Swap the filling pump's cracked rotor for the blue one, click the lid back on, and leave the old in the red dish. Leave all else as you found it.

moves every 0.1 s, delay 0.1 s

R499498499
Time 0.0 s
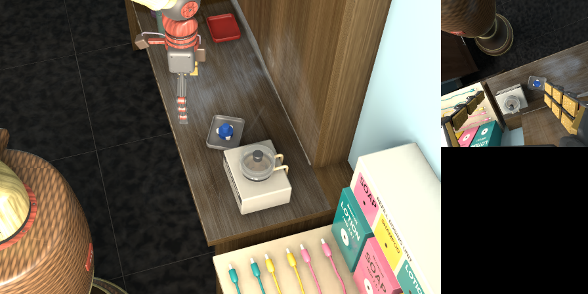C552 R479746481499600500501500600132e410613434

B500504500
B500513500
B500525500
B500536500
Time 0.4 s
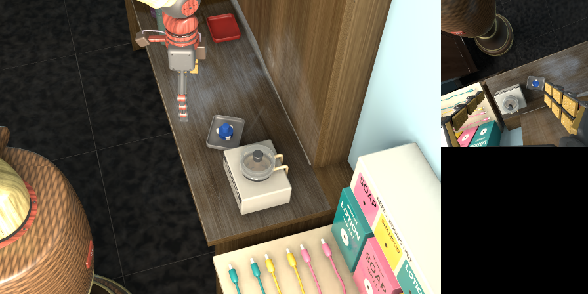C552 R479746484499600500501500600132e410613436

B500544500
B500548500
B500548501
B500544501
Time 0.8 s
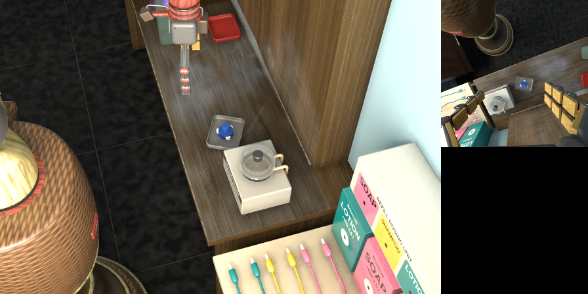C552 R479747504499600500501501600132e410614454

B500537500
B500527500
B500515500
hold
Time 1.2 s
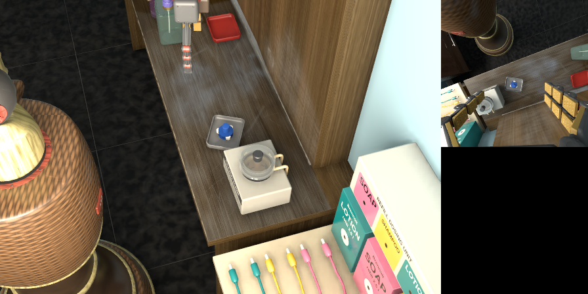C552 R479746519499600499501501600132e410613470

hold
hold
hold
hold
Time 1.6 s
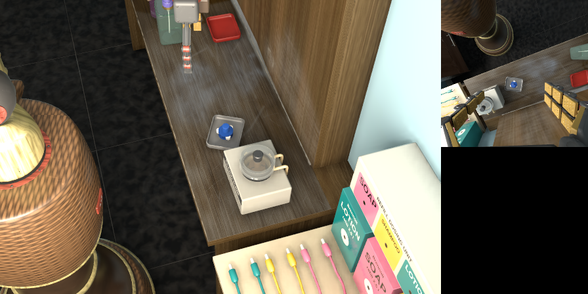C552 R479746518499600500501500600132e410613471

R506499492500500500460
R514501481500500500460
R523508471500498500460
R528516466500496500500
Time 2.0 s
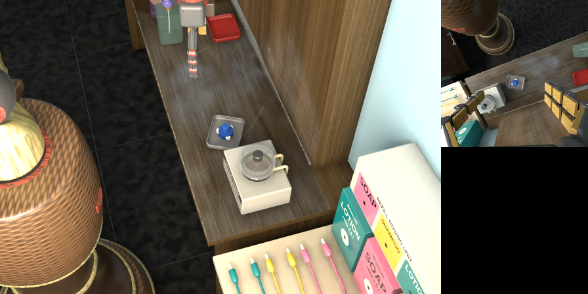C552 R484747514499600500501500600132e412614471

R530521464500495499460
R530522465500495499460
R529524465499495499463
R529524465499494498500
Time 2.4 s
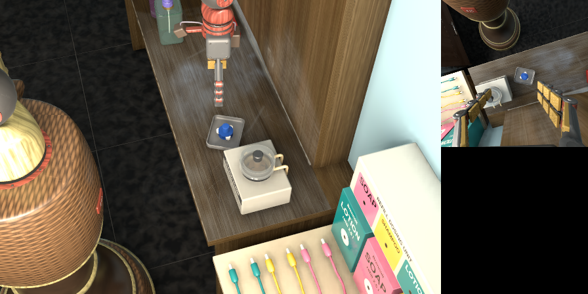C552 R497757499498600501494499600103e423618469

R528525466499494498500
R528526466499494499500
R527528467499495499500
R526528469500495499500
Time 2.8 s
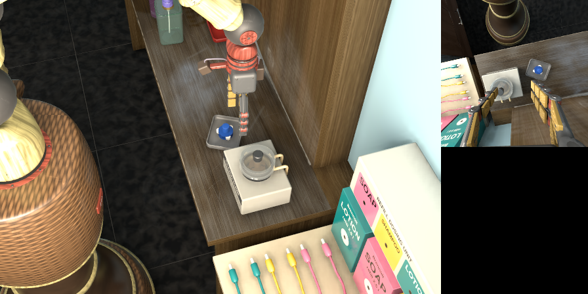C552 R510769484499600500485500599080e436625466

R521524474
R515520481
R508514489499499498500
R503509495
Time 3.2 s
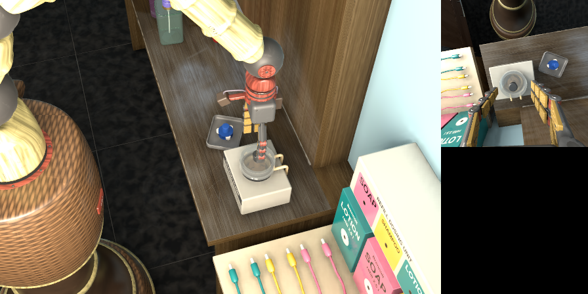C552 R519779475499600500482499598080e448633463

R500503499
hold
R499499499
hold
hold
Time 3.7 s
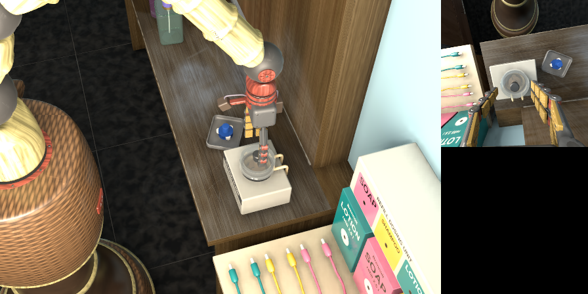C552 R520781474500600500481500598080e449634463

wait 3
R498497499
hold
R498497499
hold
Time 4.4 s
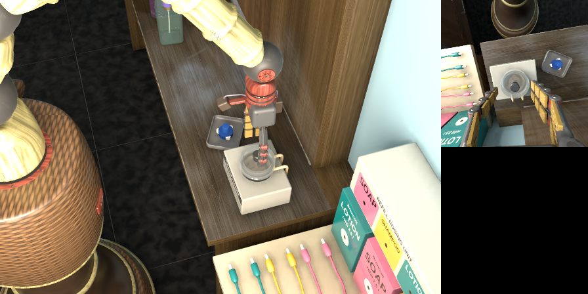C552 R519781474500600500481501598080e449634463

hold
R499506500500500500460
R500513500500500500460
R499515500500500500460
R500511500
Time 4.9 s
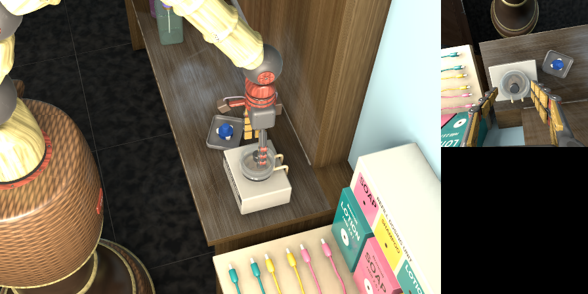C552 R519784475500600499481501598080e451636463

R499506500501500500460
R499503499501500500460
R499500499500500499460
R499499499500500499460
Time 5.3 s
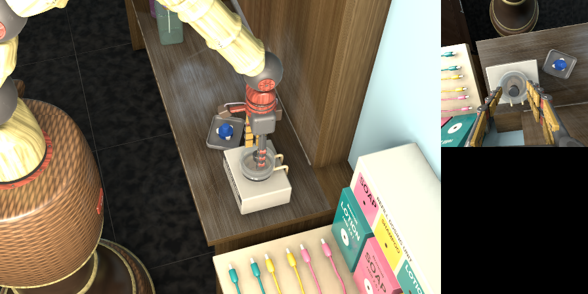C552 R519788475500600500481500598055e453638463

R499498500500500500460
R499498499500500500463
hold
hold
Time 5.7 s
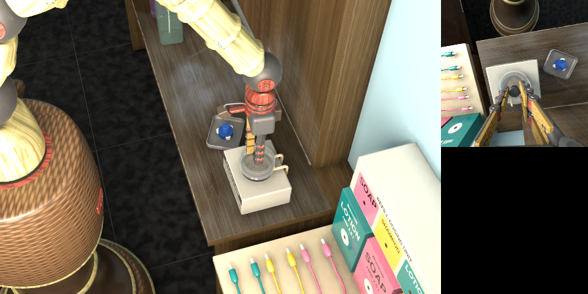C552 R519788475500600500481500598024e453638463

hold
hold
R499495500
R499491500
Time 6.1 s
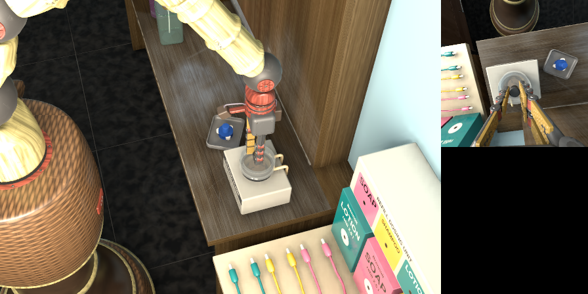C552 R519788475500600500481500598023e453638463

R499487500
R499486500
R499489499
R500490499
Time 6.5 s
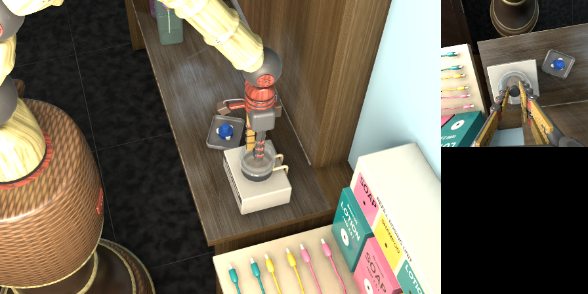C552 R519785475500600500481500598023e451636463

R499493499
hold
hold
hold
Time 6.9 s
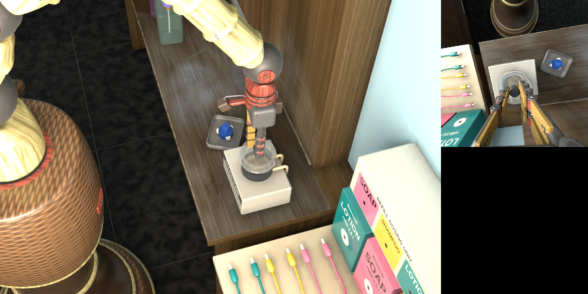C552 R519782475500600500481500598023e450635463

R498492506
R497486516
R495490532
R493500545
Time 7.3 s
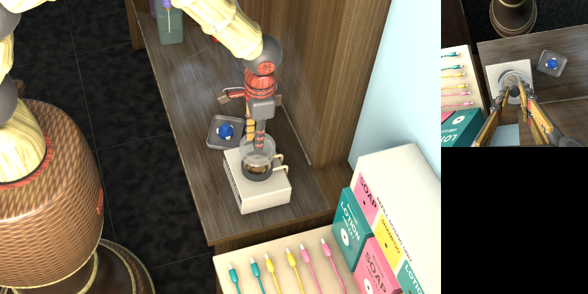C552 R519779480500600500481500598023e448633465

R493508551
R494512552
R493514550
R492515549
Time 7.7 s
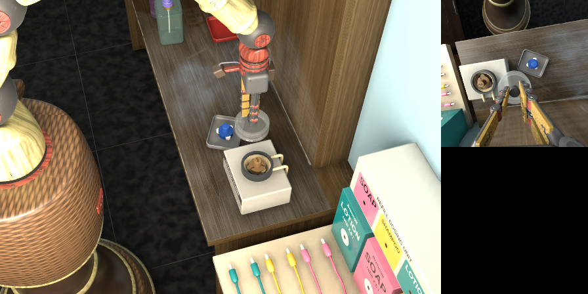C552 R516784502500600499481501598023e449636476

R492517549
R493519548
R494521548
R494522547
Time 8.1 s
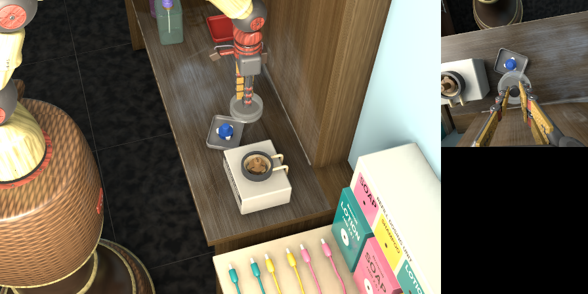C552 R513792524500600499481501598023e451644488

R494524544502500500500
R494526539
R495525527
R497522514
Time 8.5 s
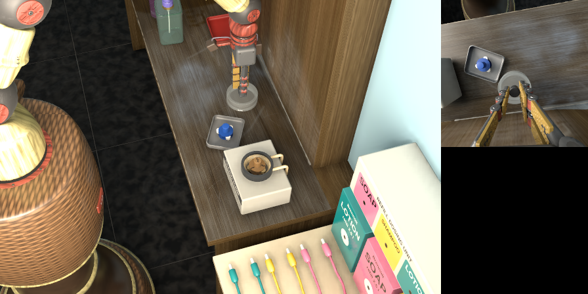C552 R510804542500600499481501598023e453654501

R499515504
R500509500
hold
hold
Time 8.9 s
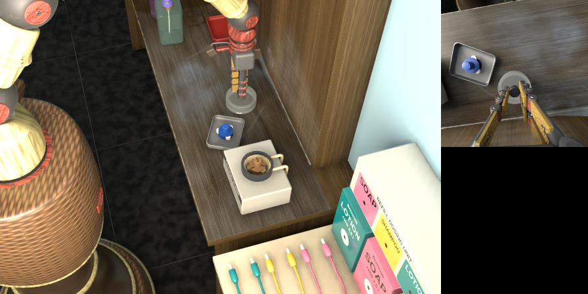C552 R510810545500600500481500598024e455660504

hold
R499499499500500500518
hold
hold
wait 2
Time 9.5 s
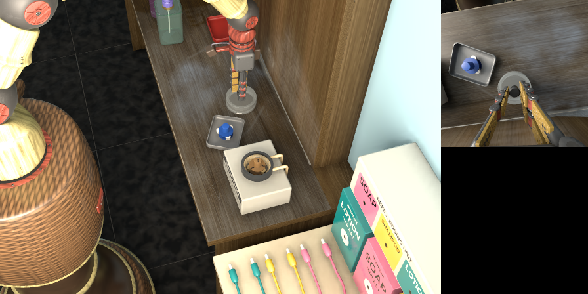C552 R510811545500600500481500598029e455660505

hold
hold
hold
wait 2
R499486499500500500494
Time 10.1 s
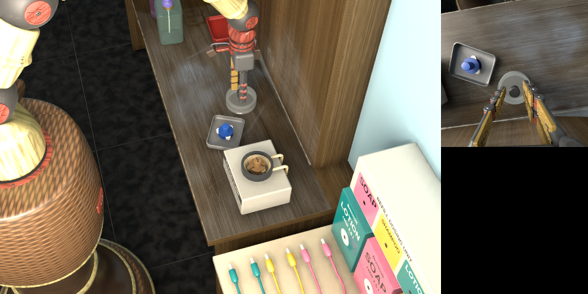C552 R510811545500600500481500598042e455660505

R500474497
R501467488
R502468475
R504471463
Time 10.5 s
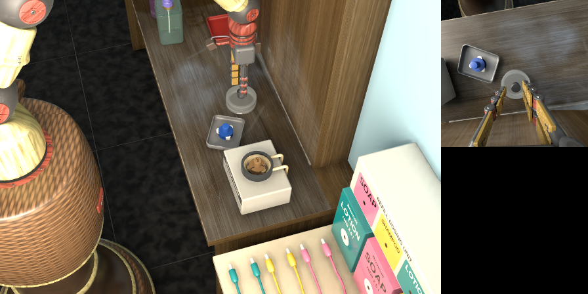C552 R511802543500600500481500598037e453654502

R505476456
R505481452
R505483451
R505485451
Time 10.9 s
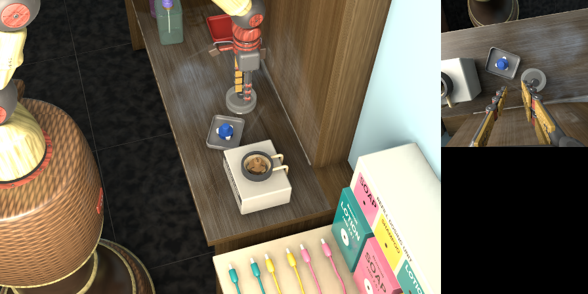C552 R513792525500600501481499598036e451645490

R505487450
R505489449
R505490449
R506492449
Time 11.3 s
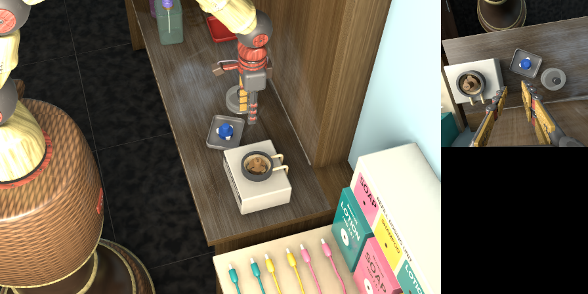C552 R516787504500600501481499598036e450639478

R506495449
R505500452
R504506458
R503514472
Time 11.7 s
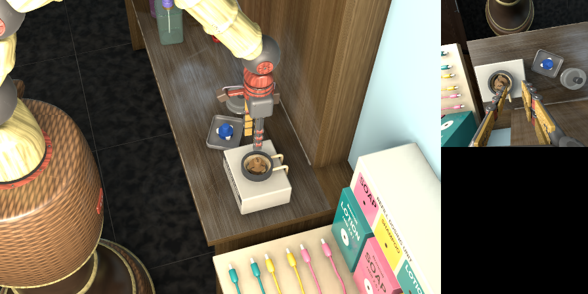C552 R519785482500600501481499598036e451637467

R501520487
R499518497
R499511500499500499500
R499503499
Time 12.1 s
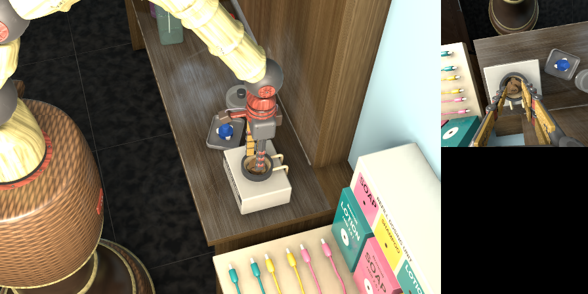C552 R520793475499600501481499598036e455641464

hold
R499498499
hold
hold
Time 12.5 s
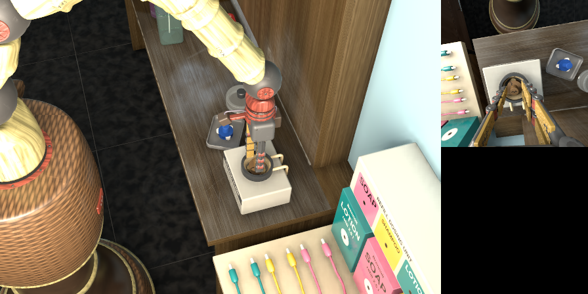C552 R520794475500600500481500598036e456642464

hold
hold
R500498499500500500464
R500499499
R500499499
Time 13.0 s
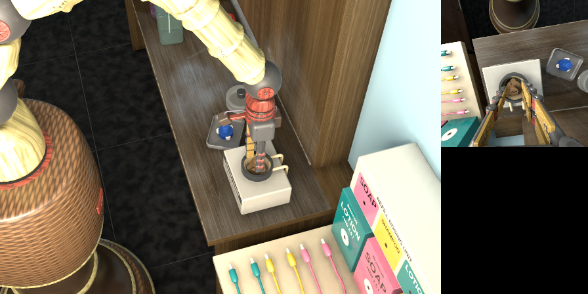C552 R520794475500600500481500598036e456642464

hold
hold
hold
hold
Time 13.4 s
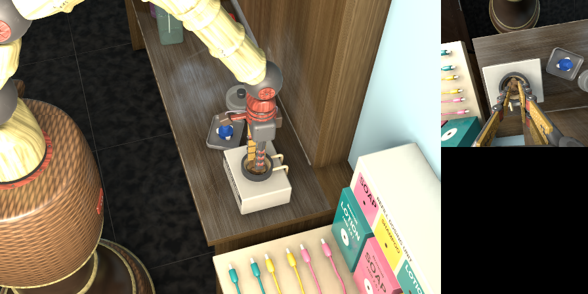C552 R520794475500600500481500598019e456642464

hold
hold
R499490500
R499481500
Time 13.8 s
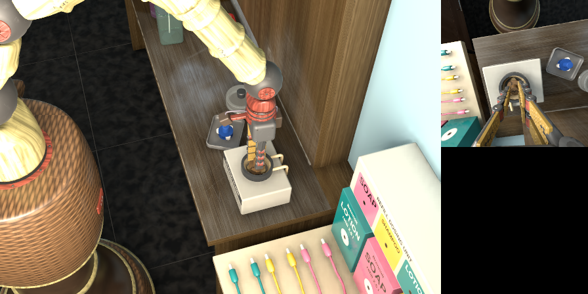C552 R520794475500600500481500598018e456642464

R499473500
R498469503
R496468517500499500500
R494470532500497500500
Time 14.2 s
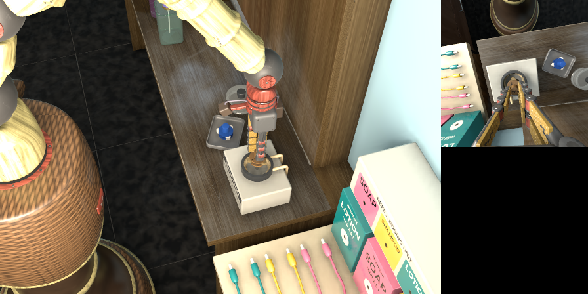C552 R520785475500600500481500598018e451636463

R492478544500496501500
R491486550500495501500
R491492551501494500500
R491494551501493500500
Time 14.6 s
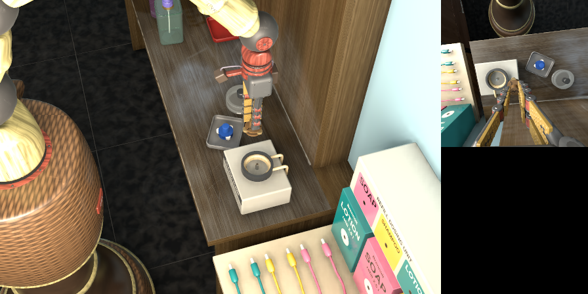C552 R517775493500600499475501597018e445632471

R490496551501493500500
R491498552501493500500
R490500552501493500500
R490502552501493500500
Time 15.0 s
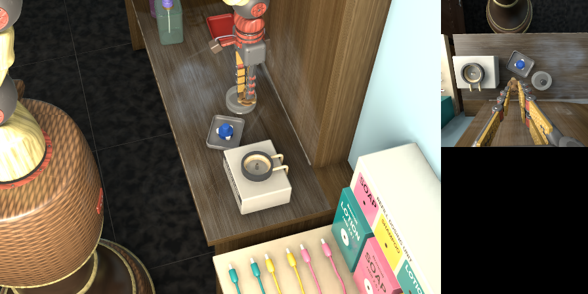C552 R513774516500600499465501594018e443634482

R491503552501492500500
R491503551501492500500
R491504551501493500500
R491505551502493500500
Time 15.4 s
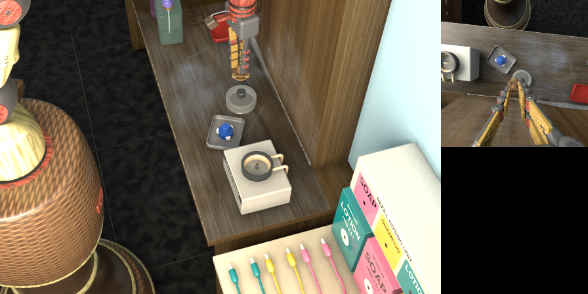C552 R509776539500600499455501589018e443638494

R490506551501492500500
R491507550501492500500
R491508550501492500500
R491509550501493500500
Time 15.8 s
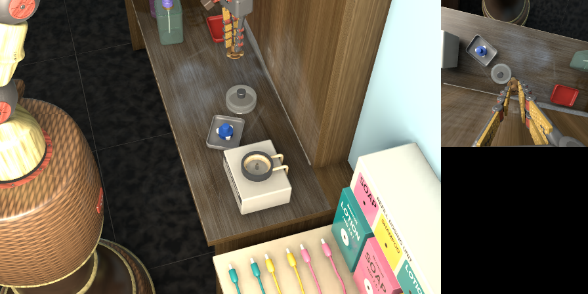C552 R505779562500600499445501583018e443646507

R491510551501493499500
R490511550501493500500
R491512549502493500500
R491514549502494500500
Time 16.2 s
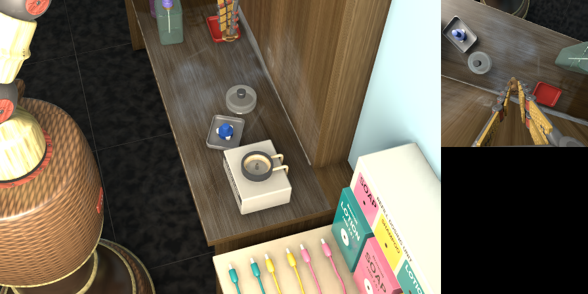C552 R502784585500600499436501577018e443656520

R491516548501494499500
R491518547501494499500
R491521545501495500500
R492524542501497500500
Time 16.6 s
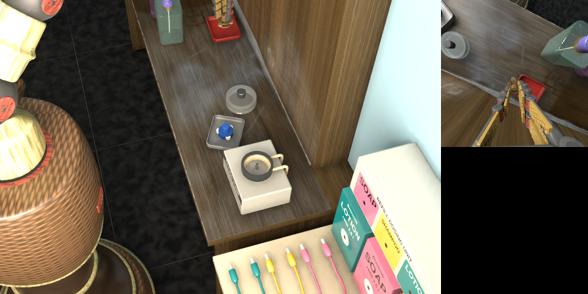C552 R498792606500600499429501570018e442672532

R495526531
R496524520
R498517508
R499510501
